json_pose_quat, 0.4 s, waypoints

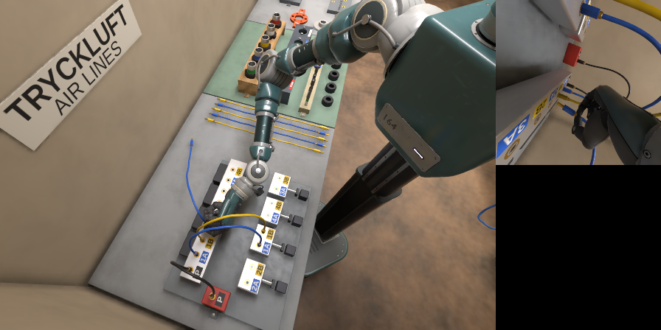R 517 -89 120, 91 -25 -33, 27 96 2, 0, tips 18 40 107, 19 53 108, 7 45 62, -10 43 56, -22 42 51. Base. Camera 476 132 821, -20 -43 -88, -92 40 2
{"arm": {"position": [0.517, -0.089, 0.120], "rotation": [0.574, 0.117, 0.807, -0.070], "gripper": 0.000, "thumb": [0.018, 0.040, 0.107], "index": [0.019, 0.053, 0.108], "middle": [0.007, 0.045, 0.062], "ring": [-0.010, 0.043, 0.056], "little": [-0.022, 0.042, 0.051]}, "base": [0.000, 0.000, 0.000]}

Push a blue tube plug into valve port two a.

{"arm": {"position": [0.518, -0.089, 0.120], "rotation": [0.573, 0.117, 0.808, -0.069], "thumb": [0.020, 0.056, 0.096], "index": [0.022, 0.038, 0.098], "middle": [0.007, 0.046, 0.061], "ring": [-0.011, 0.044, 0.054], "little": [-0.022, 0.042, 0.049]}}
